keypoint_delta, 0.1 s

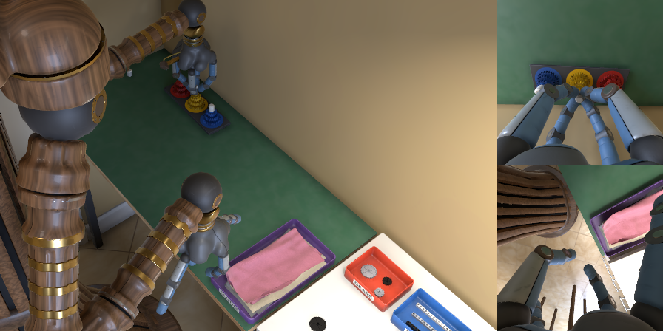R -73 1323 848, -3 100 4, 83 5 -55, 28, tips 0 -24 179, 146 0 157, 0 24 179, -146 0 158. L -128 1428 1575, 0 100 0, -100 0 8, 11, tips 0 14 178, 15 -1 177, -1 -16 178, -14 1 178. Base. Camera 2297, 2 75 66, 100 -3 0

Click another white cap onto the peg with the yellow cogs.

R500500500500500500500500500t500500500i500500500m500500500r500500500 L500504500510499500490499501t500482488i474500483m500527482r528499481 B500500500
